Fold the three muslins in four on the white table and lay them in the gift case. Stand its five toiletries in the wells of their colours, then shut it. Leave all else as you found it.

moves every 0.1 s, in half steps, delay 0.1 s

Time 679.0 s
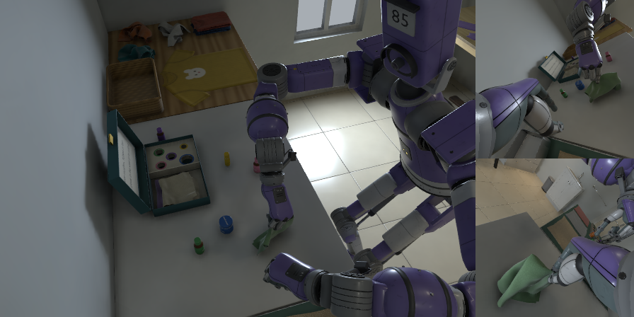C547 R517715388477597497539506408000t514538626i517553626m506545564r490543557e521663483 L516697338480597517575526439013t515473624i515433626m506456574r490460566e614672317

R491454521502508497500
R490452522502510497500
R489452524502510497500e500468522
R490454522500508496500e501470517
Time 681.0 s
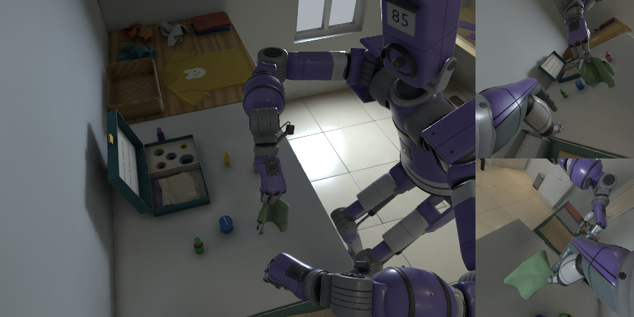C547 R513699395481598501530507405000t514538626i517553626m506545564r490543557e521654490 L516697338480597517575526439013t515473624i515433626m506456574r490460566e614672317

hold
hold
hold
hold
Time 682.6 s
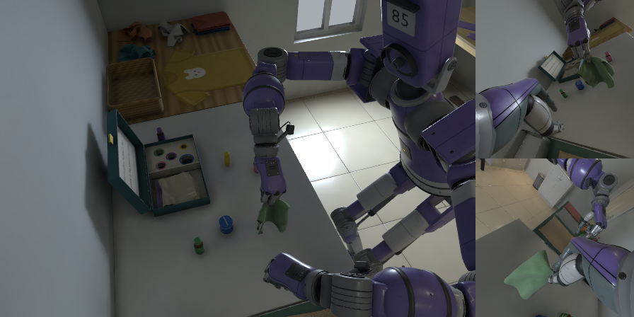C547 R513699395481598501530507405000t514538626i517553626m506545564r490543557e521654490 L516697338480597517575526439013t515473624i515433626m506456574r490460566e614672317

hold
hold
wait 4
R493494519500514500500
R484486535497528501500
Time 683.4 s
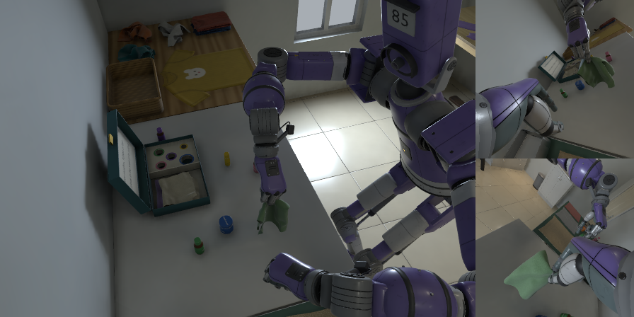C547 R513699395481598501530507405000t514538626i517553626m506545564r490543557e521654490 L516697338480597517575526439013t515473624i515433626m506456574r490460566e614672317

R480484542496534502500t502513496i502489496
R480486542496534502500t502514495i502487495
R478488541496534502500t502516495i502486495m500500499r500500499
R478490541499532502500t502519494i502484494
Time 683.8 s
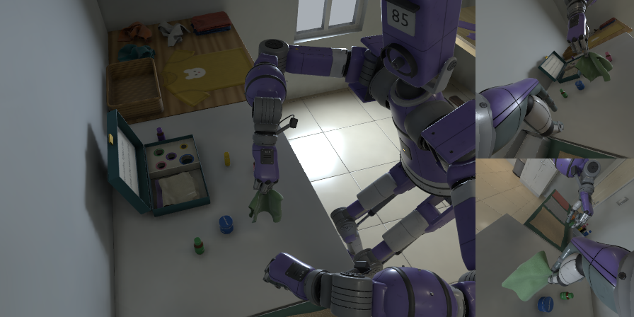C547 R509696404481598503507504400000t514538626i518552626m506545564r490543557e522651500 L516697338480597517575526439013t515473624i515433626m506456574r490460566e614672317

R478492541499532502500t502521493i502483493e510482535
R477492540496534502500t501516495i500488495e510488535
R477494540496532502500t501513496i498490496e510494533 Le498498499
R477496540499532502500m500500501
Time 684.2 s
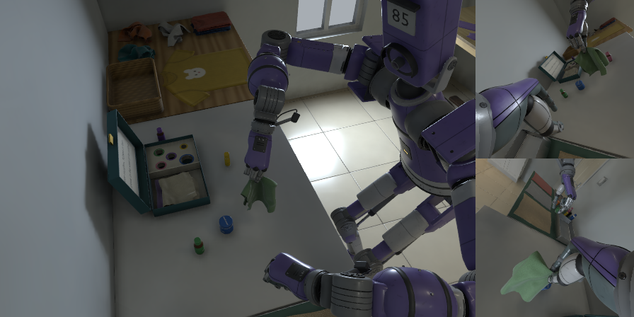C547 R504694413480598506481502402000t514539626i519552626m506545563r490543556e524649508 L516697338480597517575526439013t515473624i515433626m506456574r490460566e614672317

R475496539498532503500r500500501
R474502540498534503500
R472502544498534503500
R471502545500532504500
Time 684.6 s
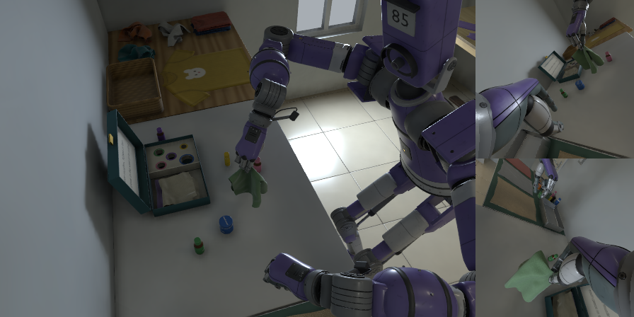C547 R499693422480598508457499410000t513539625i516553626m506545564r490543557e526648515 L516697338480597517575526439013t515473624i515433626m506456574r490460566e614671317

R468504546500532504500
R467506543498532503500
R465506544498534503500e508500517
R467504540500532504500e505498510
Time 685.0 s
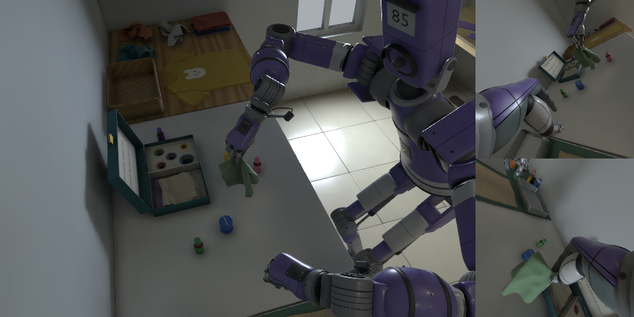C547 R492694432480597512436496423000t513539625i516553626m506545564r490543557e529650520 L516697338480597517575526439013t515473624i515433626m506456574r490460566e614671317

R467506540500534504500e505500508
R468508539500534504500
R468506534498534506500
R472512529500532504500t503513496i502488496
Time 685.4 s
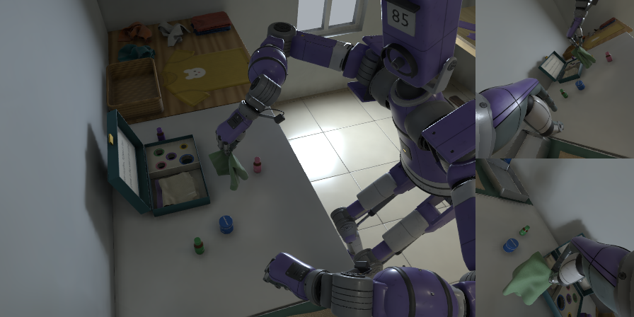C547 R484695441481597516419493442000t513539625i516553626m506545564r490543557e530650522 L516697338480597517575526439013t515473624i515433626m506456574r490460566e614671317

R472508525498526503500t503512496
R476510523499522502500
R477512521501518503500
R477514516501516503500
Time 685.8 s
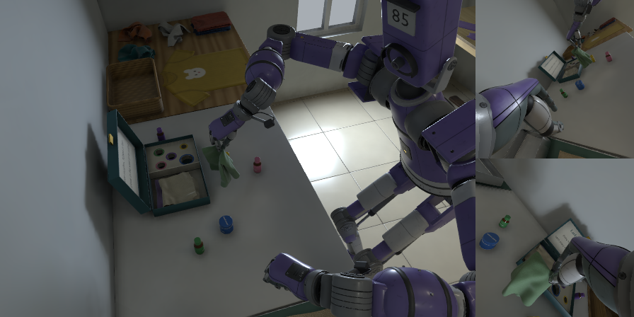C547 R478697447482597518409491460000t513538625i516552626m506545564r490543557e529651522 L516697338480597517575526439013t515473624i515433626m506456574r490460566e614671317

R479516515499516502500
R482516512499516502500
R488510507502510501500
hold
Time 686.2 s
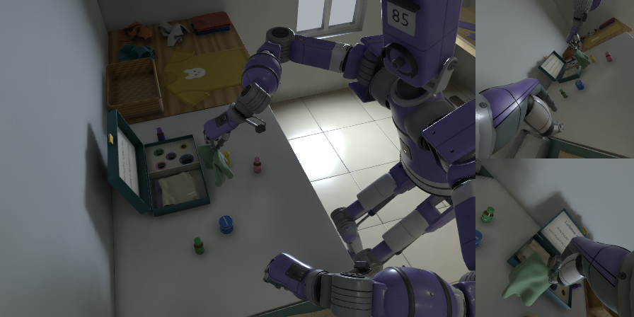C547 R474701451484597520405490472000t513538625i516552626m506545564r490543557e529653520 L516697338480597517575526439013t515473624i515433626m506456574r490460566e614671317

R500500500500500500500
hold
hold
hold
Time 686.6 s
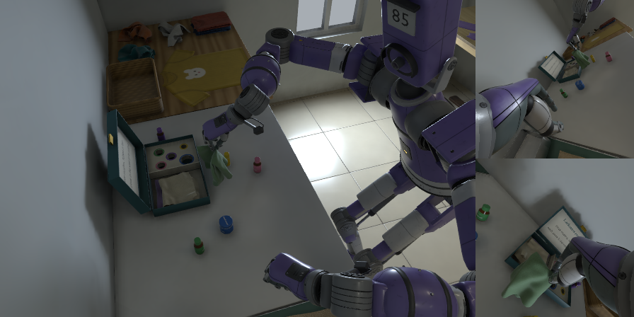C547 R473701451484596521404490473000t513538625i516552626m506545564r490543557e528653520 L516697338480597517575526439013t515473624i515433626m506456574r490460566e614671317

hold
hold
hold
hold
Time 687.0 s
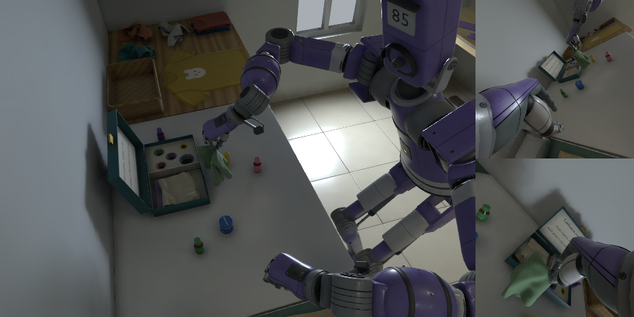C547 R473701451484596521404490473000t513538625i516552626m506545564r490543557e528653520 L516697338480597517575526439013t515473624i515433626m506456574r490460566e614671317

hold
hold
hold
hold
hold
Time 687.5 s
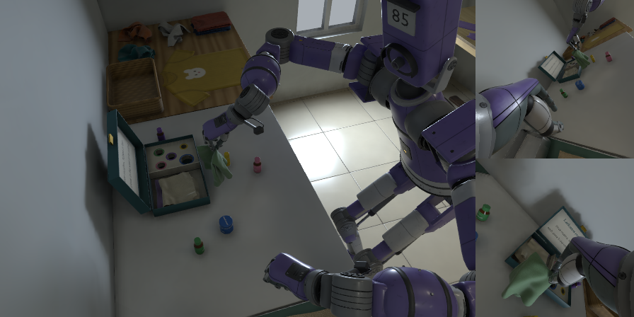C547 R473701451484596521404490473000t513538625i516552626m506545564r490543557e528653520 L516697338480597517575526439013t515473624i515433626m506456574r490460566e614671317

hold
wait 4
R498516499500502500500e498500496
R494532498500506500500
R488532497499506502500
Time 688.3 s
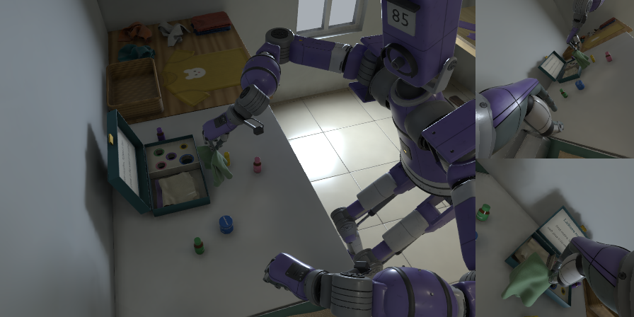C547 R473702451484596521404490474000t513538625i516552626m506545564r490543557e528653520 L516697338480597517575526439013t515473624i515433626m506456574r490460566e614671317

R483524496499506502500
R480518494499504502500
R474514493500504504500
R468510491500504504500
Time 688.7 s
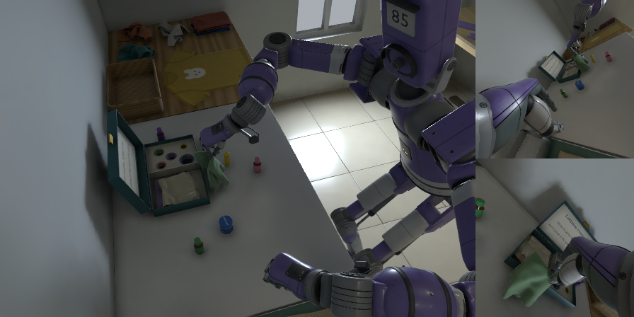C547 R470708450484596521403489478000t513538625i516552626m506545564r490543557e527656517 L516697338480597517575526439013t515473624i515433626m506456574r490460566e614671317

R464508489500504504500
R462508489500504504500
R463508491500502504500e492502476
R466508490498502506500e492502476
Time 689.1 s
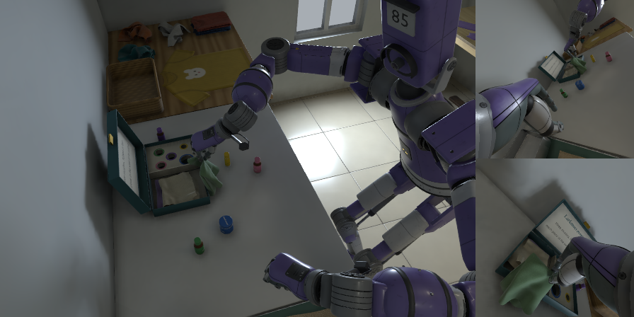C547 R462710448482596521403486481000t513538625i516552626m506545564r490543557e525658512 L516697338480597517575526439013t515473624i515433626m506456574r490460566e614671317

R468508491498502506500e495506482
R469510492498502506500e495508482
R468510491498500506500
R468510491498500506500
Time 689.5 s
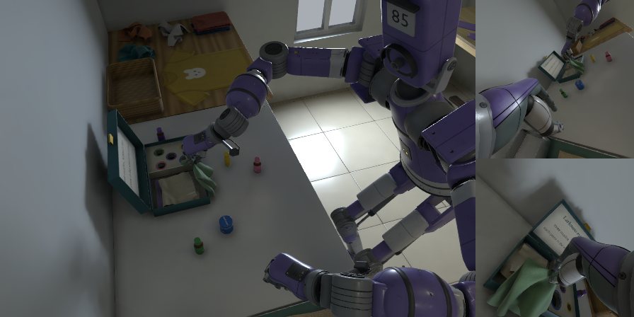C547 R454712446478595521403482483000t513538625i516552626m506545564r490543557e523659507 L516697338480597517575526439013t515473624i515433626m506456574r490460566e614671317

R468508491498500506500
R467508493498502506500
R469506492500502507500
R482504495
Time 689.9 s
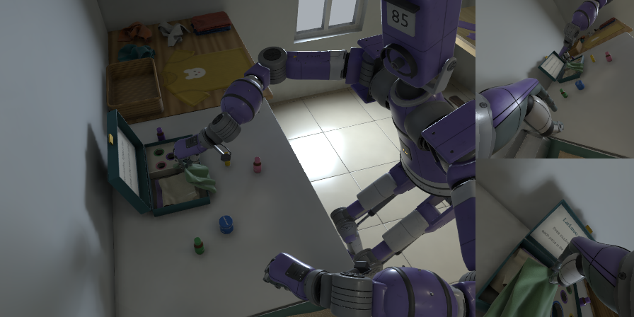C547 R447714444475595520404478484000t513538625i516552626m506545564r490543557e522661502 L516697338480597517575526439013t515473624i515433626m506456574r490460566e614671317

R496502500499500502500
hold
R500500500
hold
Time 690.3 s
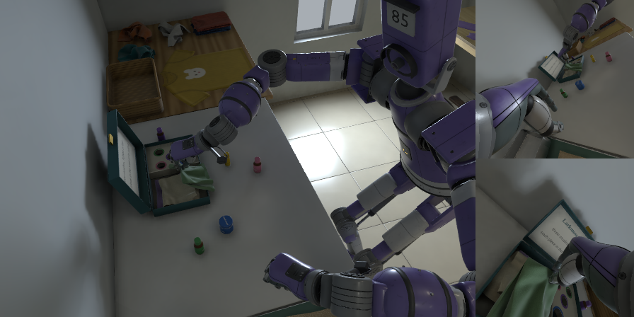C547 R444715443473594520404476484000t513538625i516552626m506545564r490543557e522662500 L516697338480597517575526439013t515473624i515433626m506456574r490460566e614671317

hold
hold
R489504498501502503500
R480508494500502504500
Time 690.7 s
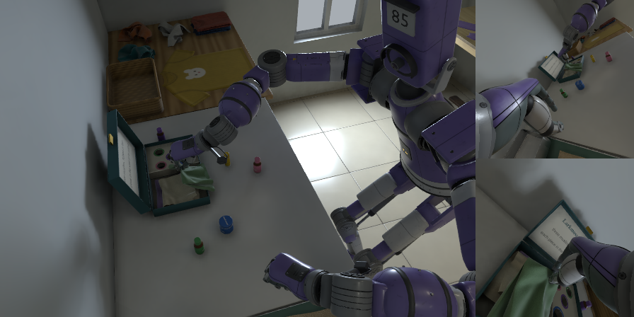C547 R444715443473594520404476484000t513538625i516552626m506545564r490543557e522662500 L516697338480597517575526439013t515473624i515433626m506456574r490460566e614671317

R477510492500502504500
R478510493500504504500
R478512493500504504500 L500500500
R479512491498504506500
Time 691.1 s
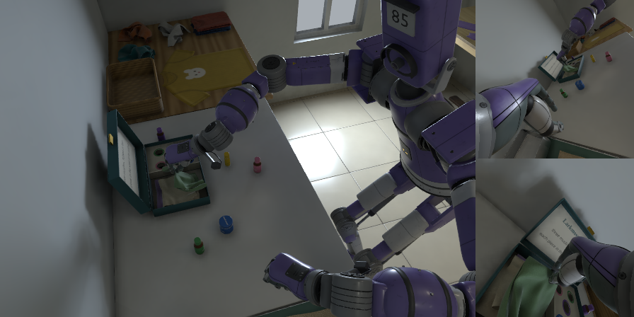C547 R439717442470593521405473487000t513538625i516552626m506545564r490543557e521664496 L516697338480597517575526439013t515473624i515433626m506456574r490460566e614671317

R480514494498504506500
R480514494498502506500
R480514494500502507500
R482516495500502507500e501506477
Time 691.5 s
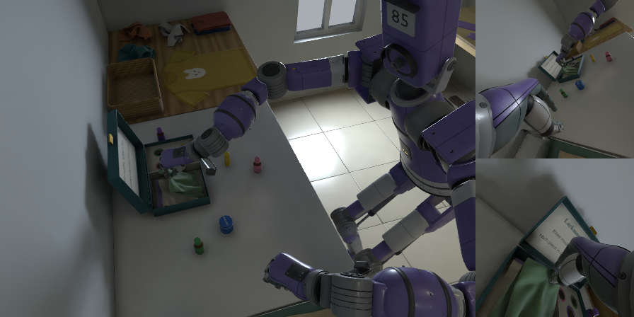C547 R434720440467592520406469489000t513538625i516552626m506545564r490543557e521667491 L516697338480597517575526439013t515473624i515433626m506456574r490460566e614671317

R483518494498502506500
R482518495500502507500
R484520495500500507500
R484520495500500507500
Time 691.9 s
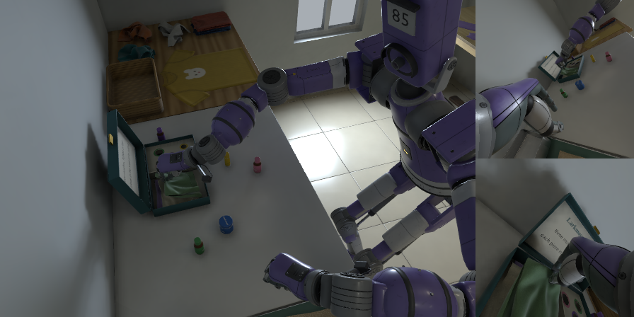C547 R430724439463590521407464491000t513538625i516552626m506545564r490543557e522669485 L516697338480597517575526439013t515473624i515433626m506456574r490460566e614671317

R486520496498500506500
R486522496498500506500
R488522497500500507500
R489522498
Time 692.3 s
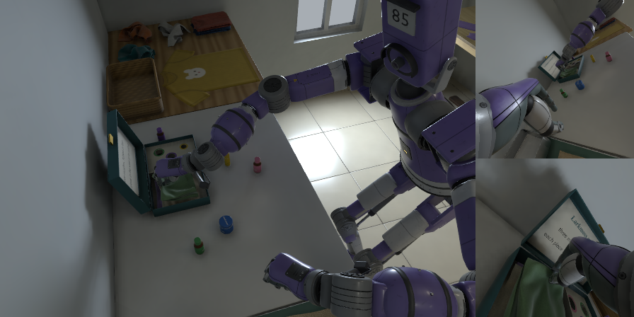C547 R427728438459589520409460491000t513538625i516552626m506545564r490543557e523673480 L516697338480597517575526439013t515473624i515433626m506456574r490460566e614671317

R494514498500500504500
hold
hold
hold
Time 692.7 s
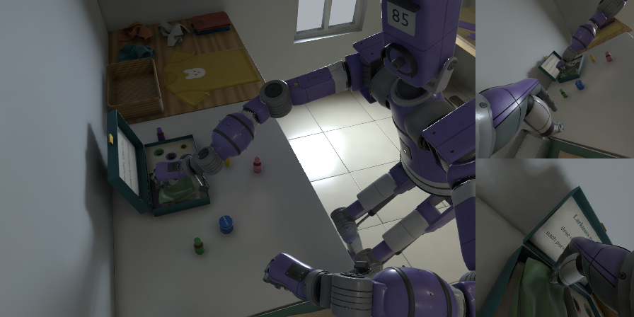C547 R426731438456588520410457491000t513538625i516552626m506545564r490543557e524676477 L516697338480597517575526439013t515473624i515433626m506456574r490460566e614671317

hold
R504502500499502497500
R509504501500504496500
R512502500499504497500
R512502500499506497500
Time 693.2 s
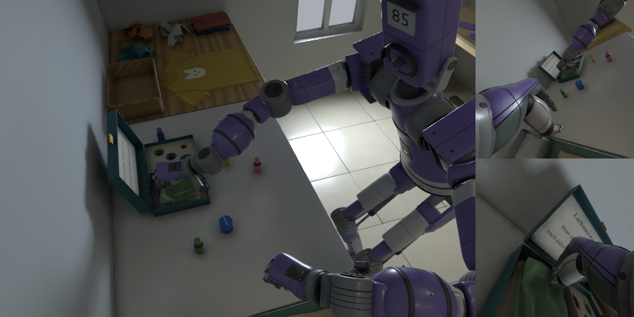C547 R427731438458588521409459493000t513538625i516552626m506545564r490543557e523676478 L516697338480597517575526439013t515473624i515433626m506456574r490460566e614671317

R511502502500506496500
R510504499
R506502502501502498500
hold
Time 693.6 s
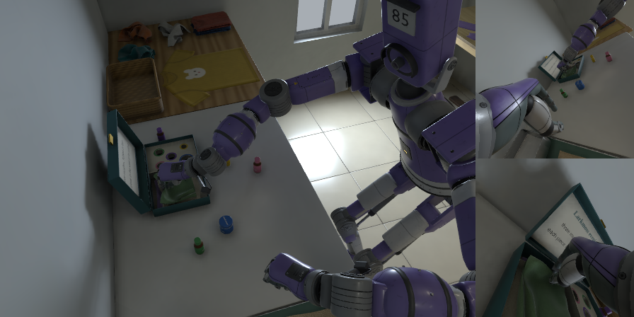C547 R429732438461589522408461496000t513538625i516552626m506545564r490543557e523676479 L516697338480597517575526439013t515473624i515433626m506456574r490460566e614671317

hold
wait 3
Rt503510497i502492497m500500501r500499501
Rt503501499i500501500m500499505r500498504
R498500499t502491499i498514500m500500506r500499505
